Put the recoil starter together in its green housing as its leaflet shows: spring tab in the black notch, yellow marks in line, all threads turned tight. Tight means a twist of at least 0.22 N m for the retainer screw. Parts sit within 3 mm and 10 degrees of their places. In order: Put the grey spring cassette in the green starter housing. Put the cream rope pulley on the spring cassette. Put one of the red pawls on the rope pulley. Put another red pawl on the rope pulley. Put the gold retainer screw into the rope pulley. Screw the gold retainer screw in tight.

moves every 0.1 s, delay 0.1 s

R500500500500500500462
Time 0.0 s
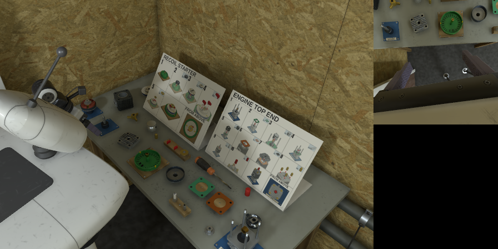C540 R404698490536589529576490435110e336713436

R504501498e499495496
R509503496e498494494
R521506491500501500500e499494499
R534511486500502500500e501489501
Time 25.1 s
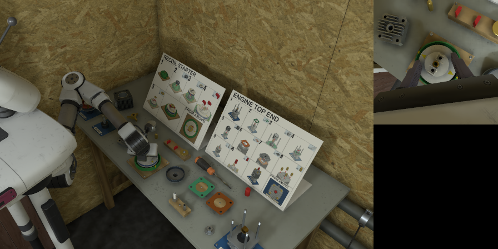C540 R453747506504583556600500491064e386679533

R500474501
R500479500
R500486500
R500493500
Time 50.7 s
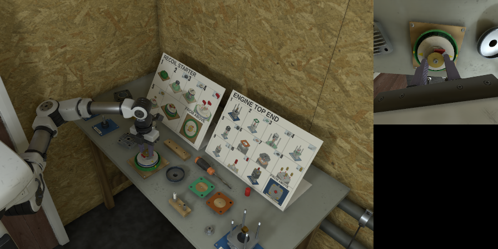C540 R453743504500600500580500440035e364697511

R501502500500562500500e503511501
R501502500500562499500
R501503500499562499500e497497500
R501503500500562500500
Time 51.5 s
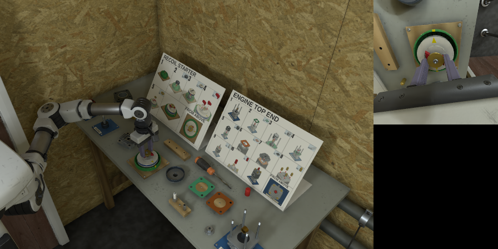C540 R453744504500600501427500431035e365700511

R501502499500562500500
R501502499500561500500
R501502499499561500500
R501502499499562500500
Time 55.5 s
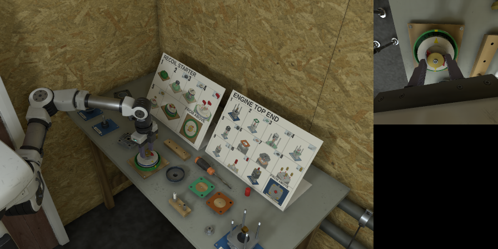C540 R453744504500600500550500587042e363680507

R500500500500498500500
hold
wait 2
R500500500500500500460
R500500500500500500460
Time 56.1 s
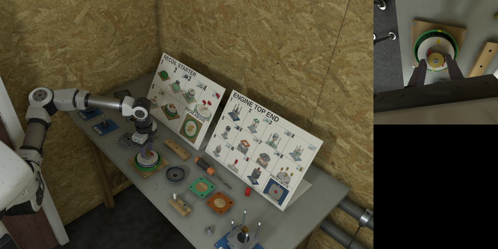C540 R453743504500600500545500589042e363680507

R500500500500500500460
hold
R500500500500500500490
R500500500500500500490
R500500500500504500490
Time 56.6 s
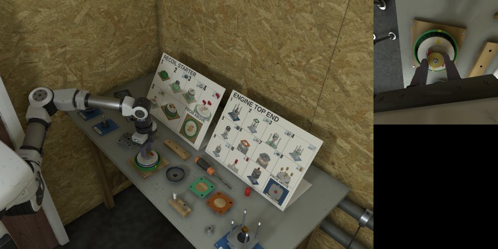C540 R453743504500600500545500589034e363680507

R500500500500524500500
R500500500500546500500
R500500500500558500500e500519506
R500500500500561500500
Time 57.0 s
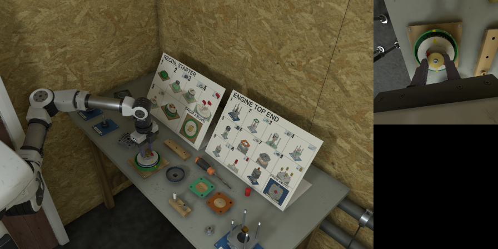C540 R453743504500600500571500570034e363682507

R500500500500561499500
R500500500500561499500
R500500500500561500500
R501500500500561500500
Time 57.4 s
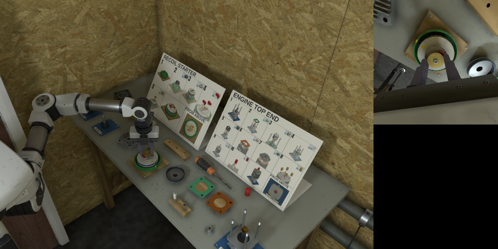C540 R453744504500600500600500491034e363689509

R501500500500561500500
R501500500500561499500
R501500500500562499500
R501500500500562499500
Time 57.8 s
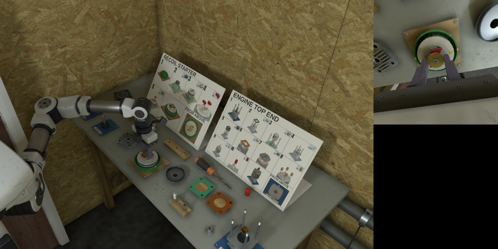C540 R453744504499600500557500418034e364693510

R501500500500561500500e503513502
R501500500500561500500
R501500500500561499500
R501500500500561499500
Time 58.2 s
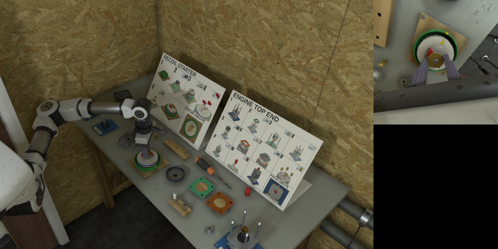C540 R453744504499600500474500404034e365698511

R501500500500561500500
R501500500500561500500e499497500
R501501500500561500500e499492499
R501501500500561500500
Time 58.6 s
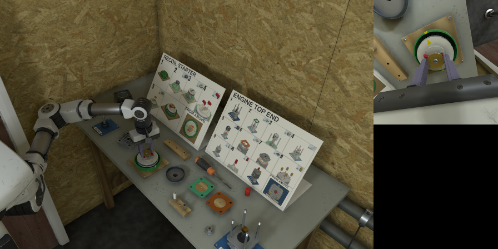C540 R453744504500600500409500458034e365700511

R501500500500561500500
R501500500500561500500
R501501500500562500500e501500500
R501501500500562500500e499492499
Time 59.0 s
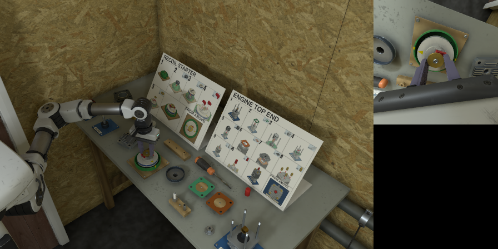C540 R453744504500600500409500542034e365700511

R500501500500561500500
R500501500500557500510
R500501500500537500508
hold
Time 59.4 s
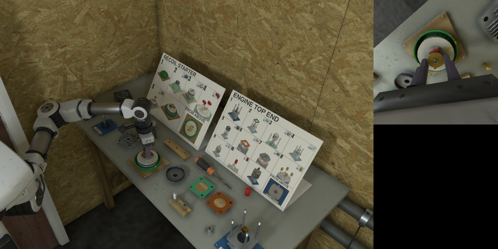C540 R453744504500600500473500596034e365700511

hold
R500500500500500500500
hold
R500499500500496500500
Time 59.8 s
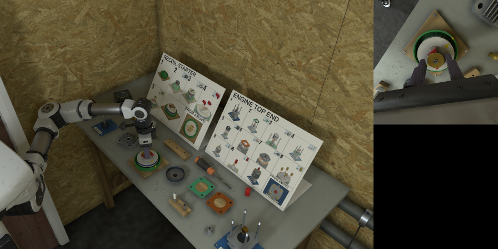C540 R453744504500600500485500599042e365700511

R500499500500476500500
R500497500500453500500
R500497500500441500500
R500499500500439500500
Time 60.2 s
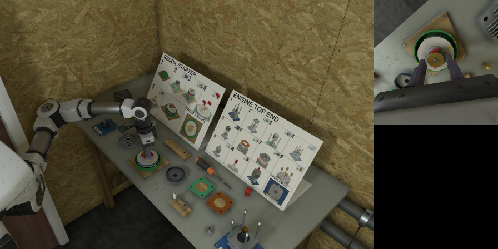C540 R453743504500600500454500589042e365698511

R500500500500439500500
R500500500500439500500
R500500500500438500500
R500500500500438500500
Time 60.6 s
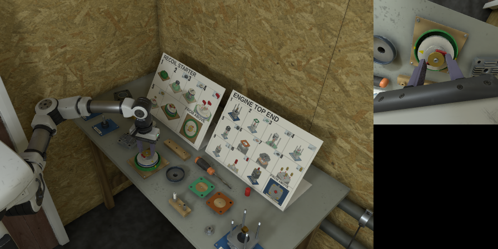C540 R453743504500600500402500522042e364694510

R500500500500439499500
R500500500500439500500
R500500500499439500500
R500500500500439500500
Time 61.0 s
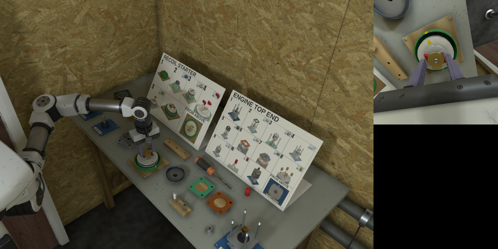C540 R453743504500600500421500439042e363689509

R500500500500438500500
R500500500500438500500
R500500500500439500500
R500500500500439500500e499498500
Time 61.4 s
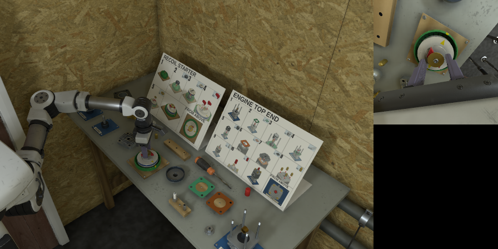C540 R453743504500600500497500400042e363683507

R500500499500439500500e499502501
R500501500500439500500e500500500
R500500500500438500500e500501500
R500499500500438500500
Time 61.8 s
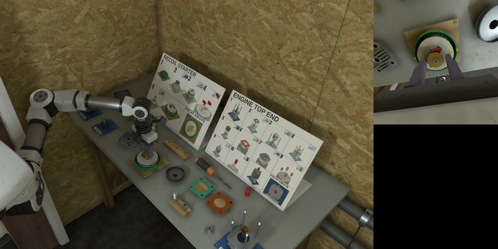C540 R453743504500600500574500433042e363681507

R500500500500439500500e500503501
R500500500500439500500e500503501
R500500500500439500500e500499500
R500500500500438501500e500502501
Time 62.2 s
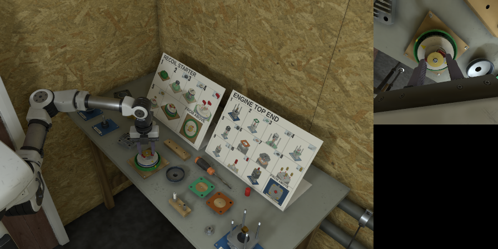C540 R453743504500600500599500515042e363682507

R500500500500438500500
R500501500500443500500
R500500500500463500500
R500499499
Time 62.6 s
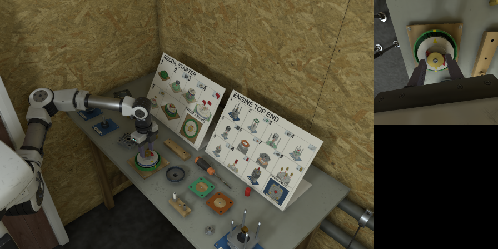C540 R453743505500600500553500585042e363680507

hold
R500500500500500500500
R500500500
hold
R500501501
R500503501500500500460
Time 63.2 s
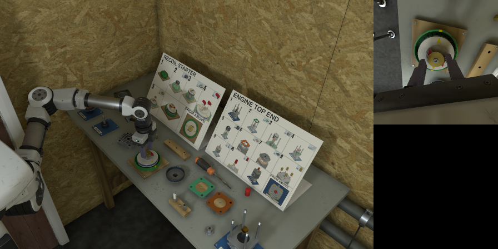C540 R453743504500600500542500591042e363679506

R500502500500500500460
R500501500500500500460
R500500500500500500464
R500500500500504500500
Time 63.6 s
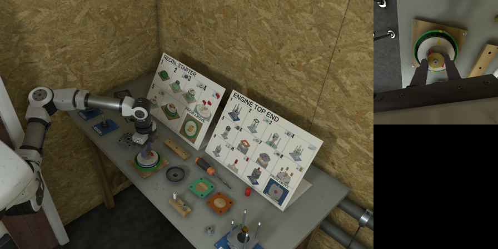C540 R453744504500600500542500591035e363679506

R500500500500524500500
R500500500500547500500e500515505
R500500500500559500500
R500500500500561500500
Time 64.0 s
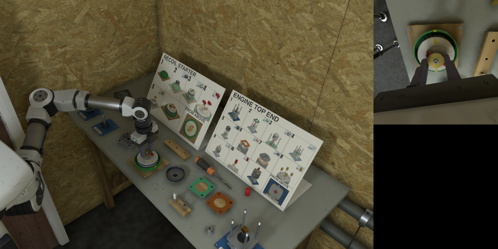C540 R453744504500600500569500572035e363682507

R500500500500561500500
R500500500500561500500
R500500500500561499500
R500500501500561499500e501516504
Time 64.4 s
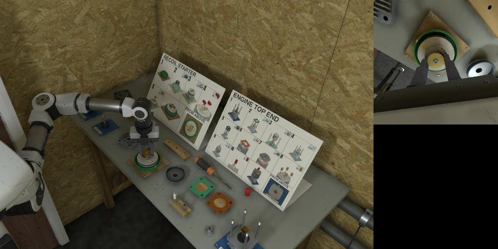C540 R453744504500600500600500494035e363688509

R500500501500561500500
R500500501500561500500
R500500500500561500500
R500500500500561499500
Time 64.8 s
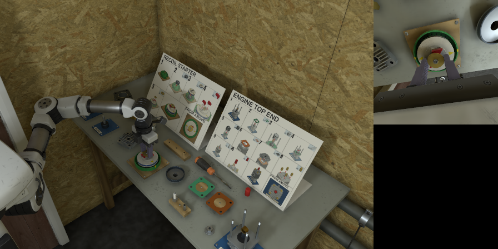C540 R453744504500600500560500420035e364693510

R500500501500561499500
R500500501500561500500e501513502
R500500501500561500500
R500500501500561500500
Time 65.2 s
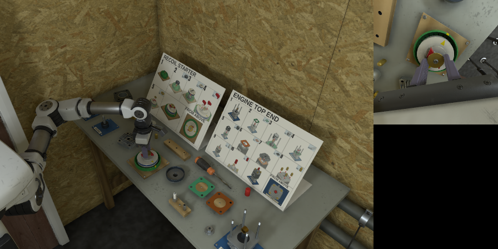C540 R453744504500600500477500403035e364698511

R500500501500561500500
R500500501501561500500
R500500501501561500500e499493499
R500500501500561500500
